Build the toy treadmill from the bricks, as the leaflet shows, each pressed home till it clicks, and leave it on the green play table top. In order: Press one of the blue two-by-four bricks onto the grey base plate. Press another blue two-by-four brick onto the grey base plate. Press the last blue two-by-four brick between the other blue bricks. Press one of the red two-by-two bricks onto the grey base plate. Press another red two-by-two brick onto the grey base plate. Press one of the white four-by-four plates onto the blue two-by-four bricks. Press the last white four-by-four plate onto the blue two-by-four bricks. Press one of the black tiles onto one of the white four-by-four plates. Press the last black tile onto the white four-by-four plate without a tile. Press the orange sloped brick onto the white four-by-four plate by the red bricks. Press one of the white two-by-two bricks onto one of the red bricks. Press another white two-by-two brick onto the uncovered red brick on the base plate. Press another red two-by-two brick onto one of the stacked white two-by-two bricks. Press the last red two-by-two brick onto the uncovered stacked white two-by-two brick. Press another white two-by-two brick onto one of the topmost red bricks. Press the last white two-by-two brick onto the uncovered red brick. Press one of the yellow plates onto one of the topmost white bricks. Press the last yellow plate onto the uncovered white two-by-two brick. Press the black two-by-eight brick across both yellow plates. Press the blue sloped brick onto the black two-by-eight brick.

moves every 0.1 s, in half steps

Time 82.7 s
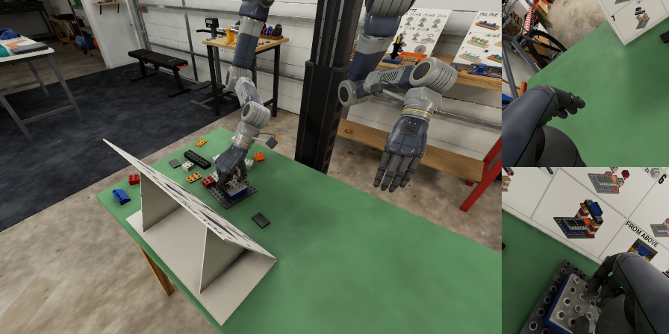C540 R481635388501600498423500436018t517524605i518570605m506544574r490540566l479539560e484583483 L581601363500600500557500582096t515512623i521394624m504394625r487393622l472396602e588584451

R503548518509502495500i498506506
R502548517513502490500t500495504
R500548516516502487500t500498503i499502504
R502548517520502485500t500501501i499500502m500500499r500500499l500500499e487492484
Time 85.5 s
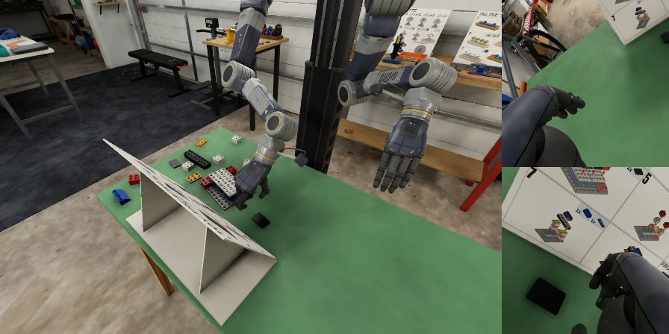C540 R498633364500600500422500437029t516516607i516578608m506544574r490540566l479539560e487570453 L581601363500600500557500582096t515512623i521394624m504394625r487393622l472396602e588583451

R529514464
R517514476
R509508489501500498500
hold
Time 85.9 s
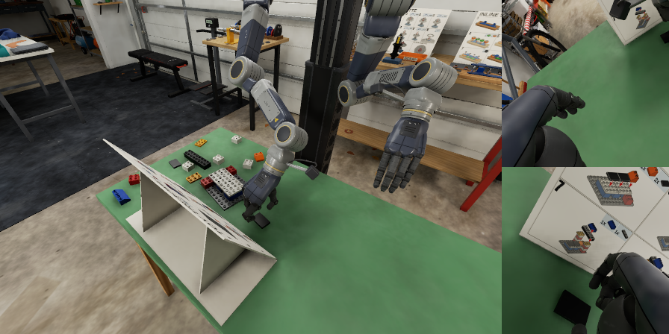C540 R503635358500600500422500437029t516516607i516578608m506544574r490540566l479539560e494565446 L581601363500600500557500582096t515512623i521394624m504394625r487393622l472396602e588583451

hold
hold
R497500503
R497502503t500503500i500496500
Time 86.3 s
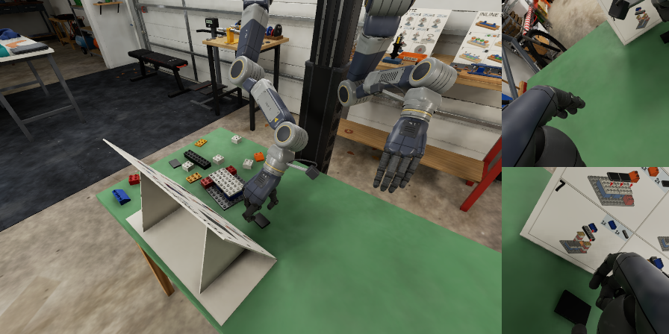C540 R503635358500600501422501437029t516516607i516578608m506544574r490540566l479539560e494565446 L581601363500600500557500582096t515512623i521394624m504394625r487393622l472396602e588583451

R496518502t501505500i501495500
R496534502i501495500
R499536502t501504500i501495500
R499528502i500495500
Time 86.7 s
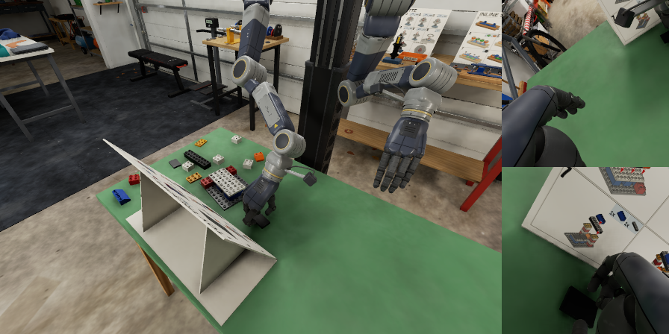C540 R502641358500600501422501437021t517521607i517572608m506544574r490540566l479539560e496565445 L581601363500600500557500582096t515512623i521394624m504394625r487393622l472396602e588583451

R499514502i501495500
Rt500501499i501495500
Rt500503500i500495501
Rt500500499i499500500
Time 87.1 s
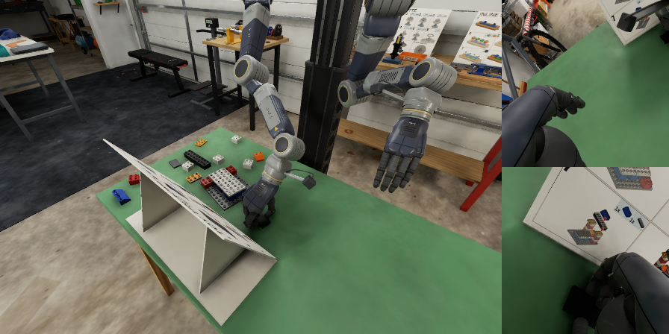C540 R502643357500600500422500437017t517523606i518567607m506544574r490540566l479539560e497564444 L581601363500600500557500582096t515512623i521394624m504394625r487393622l472396602e588583451

Rt500503499i500498499m500500499r500500499l500500499
Rt500506498i501495498m500500497r500500497l500500497
Rt500507498i501494498l501500497
Rt500507498i501492497m500500497r500500497
R499498504m500500497r500500497l501501498
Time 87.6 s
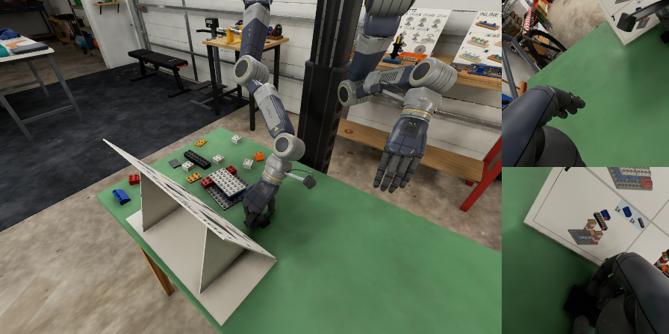C540 R502643357500600500422500437016t517525606i517567607m506544571r490540563l479539557e497564444 L581601363500600500557500582096t515512623i521394624m504394625r487393622l472396602e588583451

R499494504m500500497l501500498
R500484503m500500497r500500497l500500498
R500476503
R500468503t500507497m500500497r500501497l500500498
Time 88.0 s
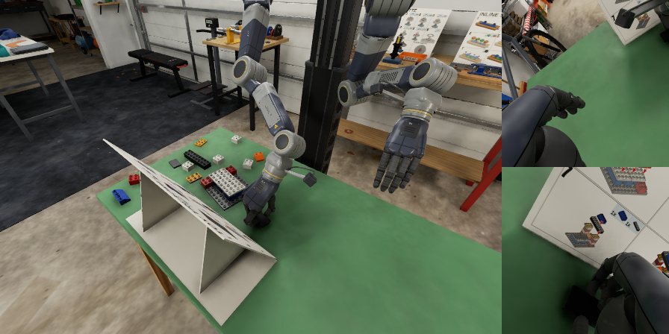C540 R502640357500600501422501437015t517525607i517567607m506544567r491540559l479540554e495565445 L581601363500600500557500582096t515512623i521394624m504394625r487393622l472396602e588584451

R500464503
R500474503m500500497l500501498
Rm500501498r499501498
hold
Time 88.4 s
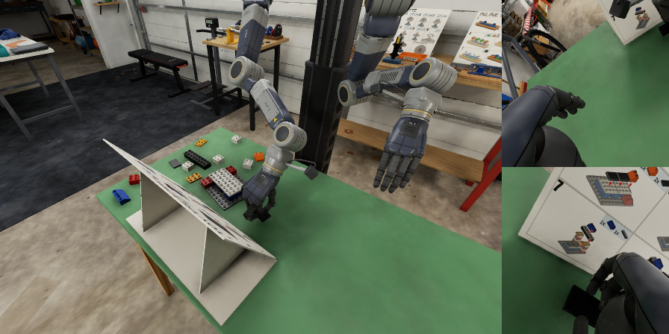C540 R502635358500600501422501437016t517525607i517567607m506544563r490542557l479540552e493566446 L581601363500600500557500582096t515512623i521394624m504394625r487393622l472396602e588583451

hold
R480492525497500500500m500501499r500502499l500501499
R460486552496500499500e445538561
R441478578495500496500
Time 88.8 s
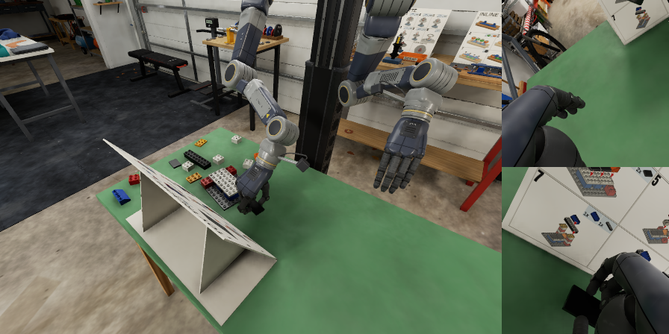C540 R498634362500600499422500437016t517525607i517567607m506545563r490543556l478541551e488570452 L581601363500600500557500582096t515512623i521394624m504394625r487393622l472396602e588584451

R430472592494500495500
R431474591494502495500
R441484578495502496500
R459504557
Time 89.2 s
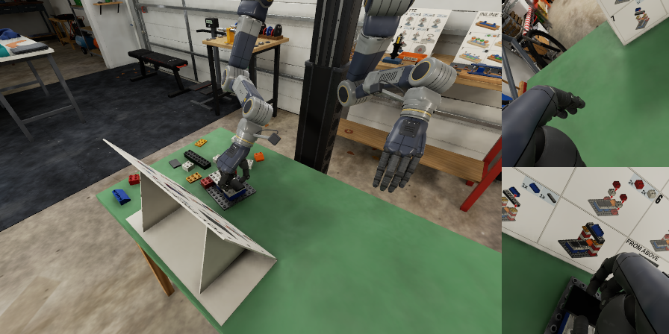C540 R482629382504600494422500438016t517525607i517567607m506546562r490543555l478542551e482580477 L581601363500600500557500582096t515512623i521394624m504394625r487393622l472396602e588584451

R475520534498500499500
R489518517
hold
hold
hold
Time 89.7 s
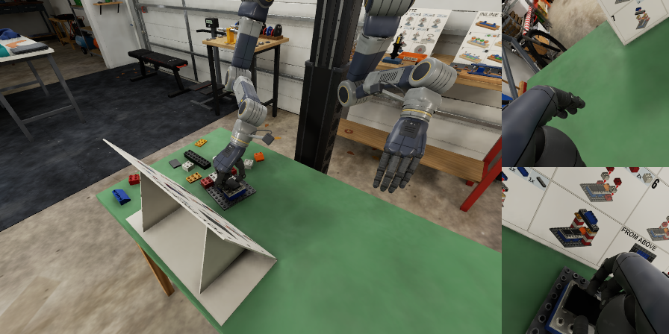C540 R480632385505600494422500438016t517525607i517567607m506546562r490543555l478542551e484583483 L581601363500600500557500582096t515512623i521394624m504394625r487393622l472396602e588584450

R502504501
R502510501501502498500
R500510500
R500508500
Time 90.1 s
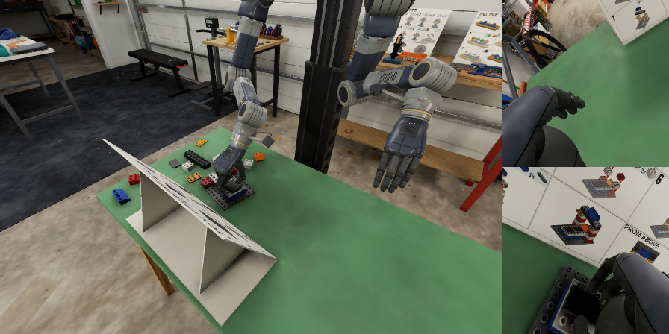C540 R480634385505600494421501438016t517525607i517567607m506546562r490543555l478542551e484582482 L581601363500600500557500582096t515512623i521394624m504394625r487393622l472396602e588584451

hold
R500504503
hold
hold
R502502507500502500500
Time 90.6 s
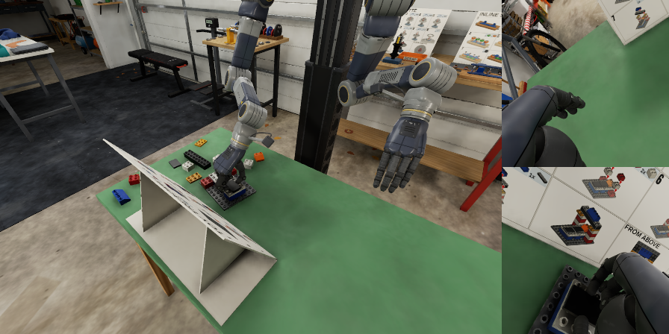C540 R480634385505600494421501439016t517525607i517567607m506546562r490543555l478542551e484582482 L581601363500600500557500582096t515512623i521394624m504394625r487393622l472396602e588584451

R504502508500504500500
R502502507500504500500
hold
hold
Rt500506498i501492497
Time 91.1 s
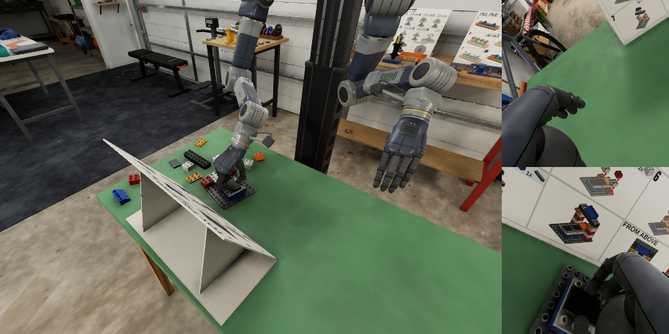C540 R481634385505600494420501440016t517525607i517567608m506546562r490543555l478542551e484583483 L581601363500600500557500582096t515512623i521394624m504394625r487393622l472396602e588584451

Rt500503499i501496499
Rt500499500i500501500
Rt500498500i500502500
Rt499497500i499503500
hold
Rt500498500
R500496503
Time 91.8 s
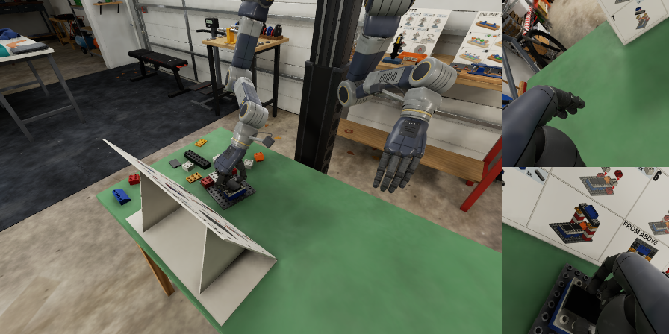C540 R481634386505600494420501440020t516522606i517569607m506546562r490543555l478542551e484583483 L581601363500600500557500582096t515512623i521394624m504394625r487393622l472396602e588584451

R500490503
R502484501i500501500m500500501
R500478500t500501500m500499505r500499502l500499501e491496495
R500482500m500498507r500498506l501498505
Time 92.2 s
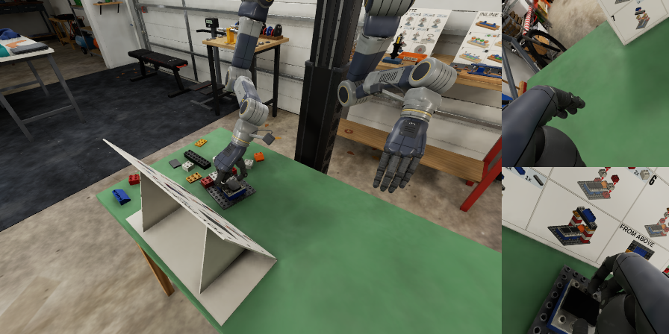C540 R481631386505600494420501440021t517522606i517571607m506545564r490543556l478541551e484583483 L581601363500600500557500582096t515512623i521394624m504394625r487393622l472396602e588584451

Rm500498508r500498504l500499504
Rm500500506r500498506l500499503
Rm500500504r500499505l500500502
Rt500502500i500499500r500500505l501499505
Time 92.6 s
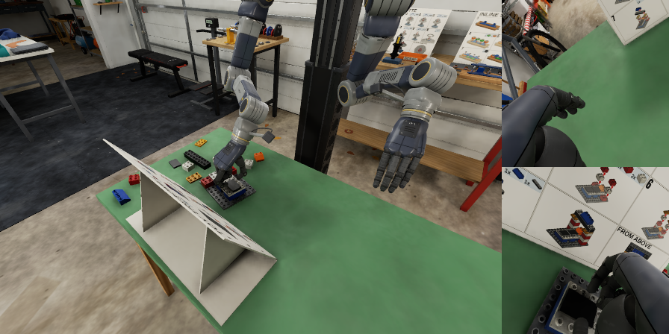C540 R481630386505600494420501440020t517523606i517571607m506544573r490540563l478539556e483582482 L581601363500600500557500582096t515512623i521394624m504394625r487393622l472396602e588584451

R502500501505498504500t501510500i501490500m500500501
R502502501511498509500t500505499i500497499r500500501l501500502
R502502501510498510500t500498500i500499500
Rt500503500i500496500
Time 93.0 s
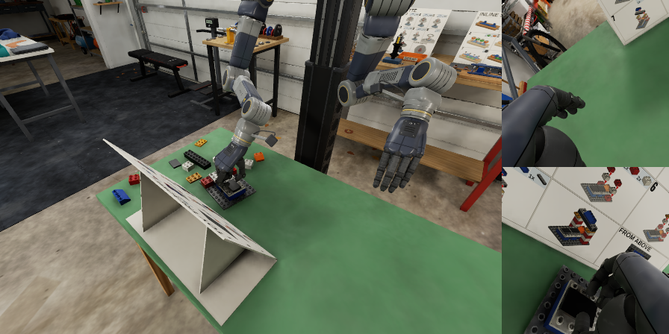C540 R481631386500600500421500439012t517528606i517567607m506544574r490540566l479539559e482581479 L581601363500600500557500582096t515512623i521394624m504394625r487393622l472396602e588584451

R502502501t500507501i500496501
R499508502t501503500i501495500
R499510502t500502500i500496500
R500510503i500497500
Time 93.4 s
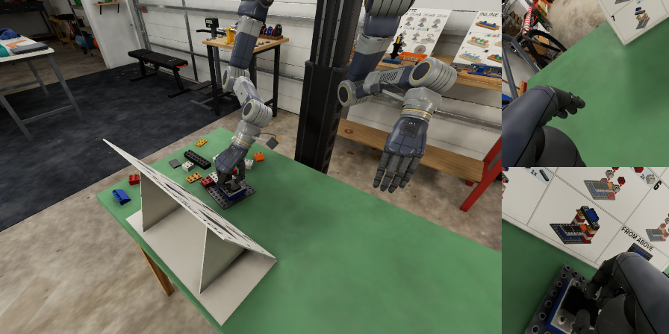C540 R481633386500600500421500439005t518532607i518561608m506544574r490540566l479539559e482581479 L581601363500600500557500582096t515512623i521394624m504394625r487393622l472396602e588584451

R502510504501500498500t500502500
R502514507t501503498i501495498r500500499
R501518508t501509495i502489495m500500497r500500497l500500498
R501522508t502512494i503488494
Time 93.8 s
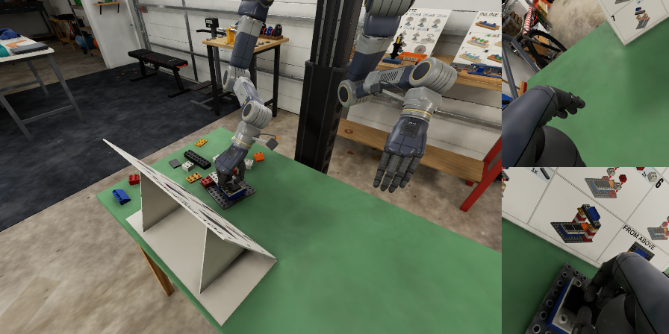C540 R481633386500600500421500439000t518537604i519555604m506544573r490540565l479539559e483581479 L581601363500600500557500582096t515512623i521394624m504394625r487393622l472396602e588584451

R502524510504500498500t501508497i501494498m500500497r500500497l501500497
R504524511t500502501i499500502m500500497r500500497
R502522510t500499502i498502503m500500497r500500497l501500498
Rt500498503i498504504m500500497r500500497l500500498
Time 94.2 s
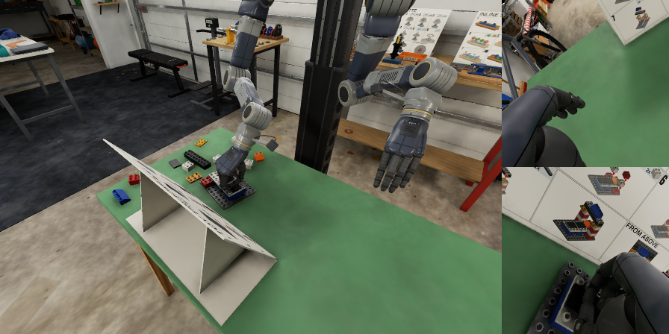C540 R481635386500600500421500439000t518540602i520552602m506544569r490540562l480539556e483581480 L581601363500600500557500582096t515512623i521394624m504394625r487393622l472396602e588584451

R499510507t500497503i499505504m500500497r500500497l500500498
R497490503502502501500r500501498l500501498
R497470500t500496503i499505504l500501499
R498452499t500497503i499504503m500500504r499500504l500500503
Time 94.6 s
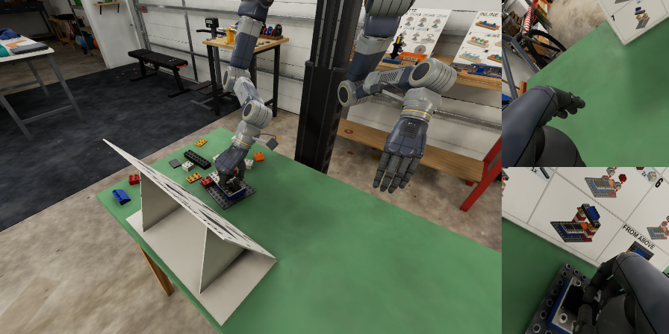C540 R481632386500600500420500439000t518537605i519556606m506544566r491541558l479540553e483581479 L581601363500600500557500582096t515512623i521394624m504394625r487393622l472396602e588584450

R502460501t500497502i499503502m500500506l500499504
R502482504i499502501m500500506
R500496503m500500502r500500502l500500502
Rm500500502r500500502l500500502
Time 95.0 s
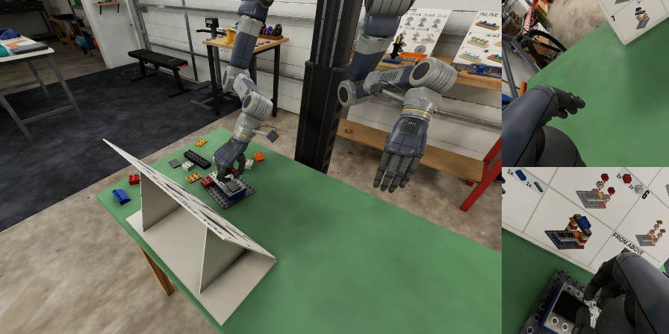C540 R481627386500600500420500439002t518534607i518560608m506543572r490540563l478539557e482581479 L581601363500600500557500582096t515512623i521394624m504394625r487393622l472396602e588584451

Rm500500502r500500502
Rr500500502l501500502
R494498508500504500500t500501499i500499499
R475502524500514500500t500505497i501495497m500500499r501500500l501500500e499504514
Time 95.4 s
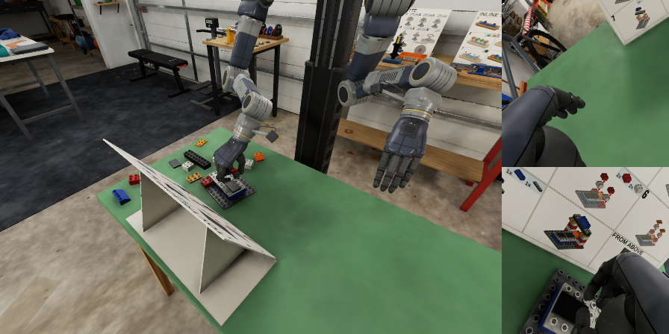C540 R480627386500600500420500440002t518534607i518560608m506543574r490540566l479539560e482581479 L581601363500600500557500582096t515512623i521394624m504394625r487393622l472396602e588584451

R453506542500530500500t499503500i500497500m500500501r500500501e502508525
R435508558500550500500t500505498i501495498m500500499r500500499l500500499e510508526
R427510567500562500500t500497501i500501501m500501500r499500500e510506519
R430510564500566500500t500500499i500498499
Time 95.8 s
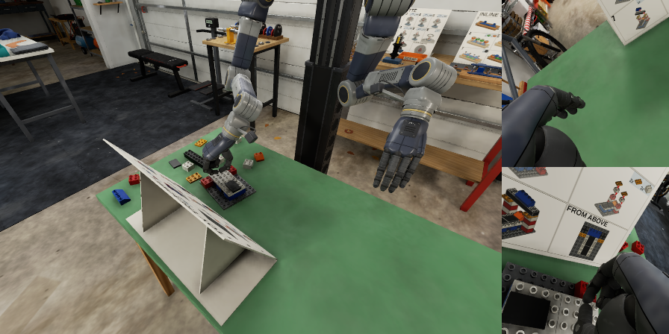C540 R467629397500600500405500470000t518538605i519555606m507543573r490540565l479539559e484583484 L581601363500600500557500582096t515512623i521394624m504394625r487393622l472396602e588584451

R433508559500568500500t500497502i500502502m500500501r500500501l500500501
R437506555502570501500t500501500i500499500
R438506553502568501500t500500501i500501501
R441506553502568501500
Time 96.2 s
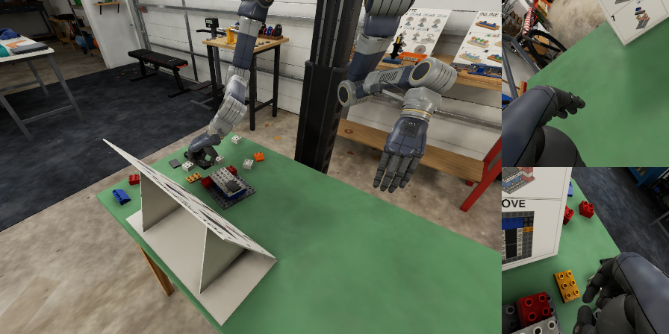C540 R453630409500600500402500522000t518537606i519556607m507543574r490540566l479539560e483582482 L581601363500600500557500582096t515512623i521394624m504394625r487393622l472396602e588584451

R439508556502568501500
R435508558500568500500
R433508559500564500500
R436510556500556500500
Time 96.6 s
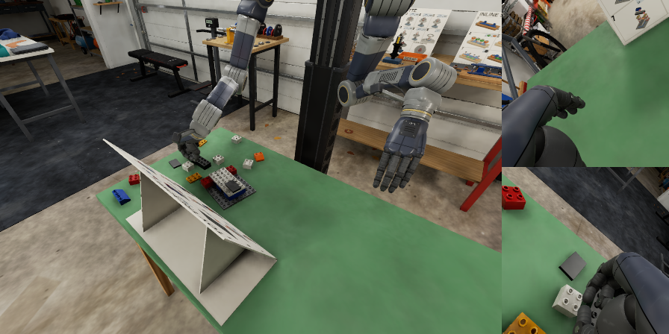C540 R439632422500600500425500567000t518537606i519556608m507543574r490540566l479539560e480581479 L581601363500600500557500582096t515512623i521394624m504394625r487393622l472396602e588584451

R443512551502546501500e474488494
R456512541502532501500
R469510529500520500500
R486506514
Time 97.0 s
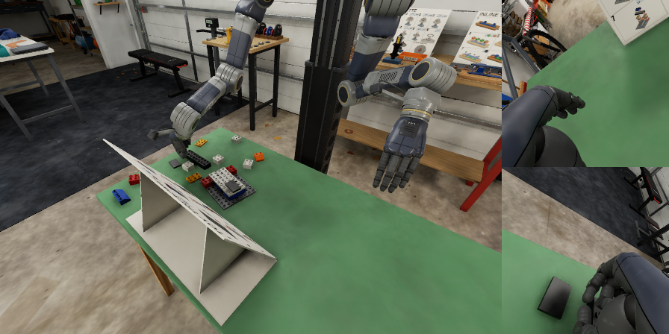C540 R428635430500600500445500584000t518537606i519556608m507543574r490540566l479539560e476579478 L581601363500600500557500582096t515512623i521394624m504394625r487393622l472396602e588584451

hold
hold
hold
hold
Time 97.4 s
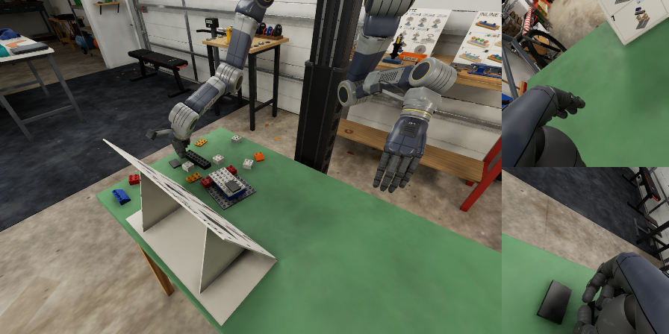C540 R428635431500600500446500584000t518537606i519556608m507543574r490540566l479539560e476579478 L581601363500600500557500582096t515512623i521394624m504394625r487393622l472396602e588584451

R502510501
R500518503499502502500
R500522503
R502522501
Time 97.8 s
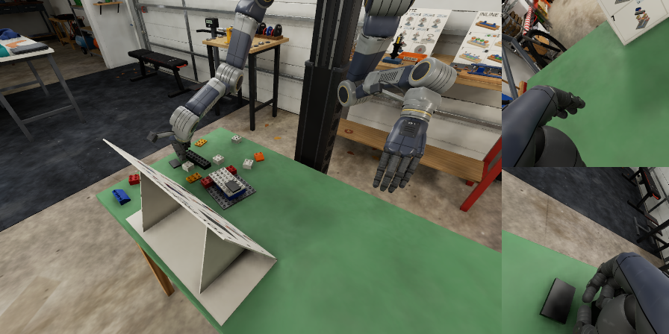C540 R428638431500600500447500585000t518537606i519556608m507543574r490540566l479539560e477579478 L581601363500600500557500582096t515512623i521394624m504394625r487393622l472396602e588584451

R500520500
R500518500
R494510495
R488502490
